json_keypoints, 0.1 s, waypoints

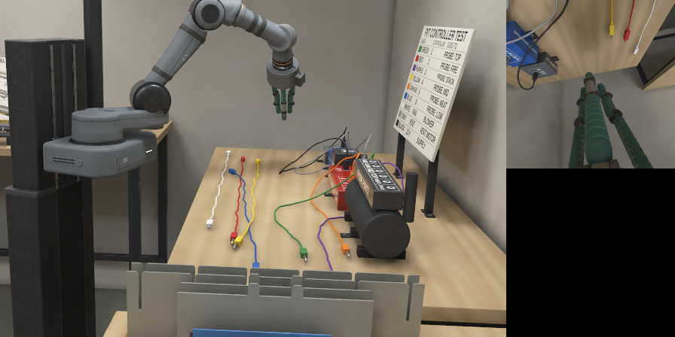R 425 529 1042, -11 56 -82, -69 -64 -34, 28. Base. Camera 1033 -1457 1347, -33 92 -23, 94 34 3
{"arm": {"points": [438.3, 462.1, 1140.8, 441.0, 544.5, 1050.5, 408.3, 514.0, 1034.2]}, "base": [0.0, 0.0, 0.000]}

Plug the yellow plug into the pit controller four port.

{"arm": {"points": [431.9, 435.6, 1120.6, 428.0, 521.4, 1033.6, 388.0, 497.9, 1025.1]}}
